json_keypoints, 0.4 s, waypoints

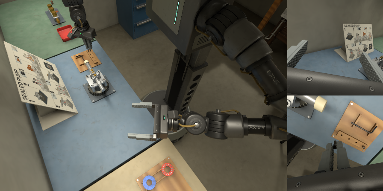R 455 -253 175, 0 0 -100, 71 -70 0, 9. L 457 331 304, 84 -54 -7, -55 -84 -5, 110. Base. Camera 553 571 868, -26 -47 -84, -88 48 1
{"right": {"points": [455.2, -252.7, 294.8, 444.7, -242.5, 174.8, 465.2, -262.7, 174.7]}, "left": {"points": [356.4, 396.4, 312.8, 421.4, 277.0, 300.9, 492.3, 385.7, 307.8]}, "base": [0.0, 0.0, 0.000]}

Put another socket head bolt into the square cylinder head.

{"right": {"points": [459.3, -197.9, 303.0, 448.4, -197.1, 183.1, 468.4, -198.1, 183.0]}, "left": {"points": [356.4, 397.0, 312.6, 421.4, 277.5, 300.8, 492.4, 386.2, 307.7]}}
